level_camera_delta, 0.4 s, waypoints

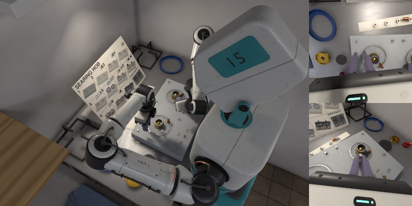R 127 941 693, -21 71 68, 96 1 29, 11. L -45 922 522, 0 100 0, 36 0 93, 23. Base. Camera 1032, -1 81 58, 100 1 0

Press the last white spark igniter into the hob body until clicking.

R499519501500500500489 L500500500500500500500 B500500500
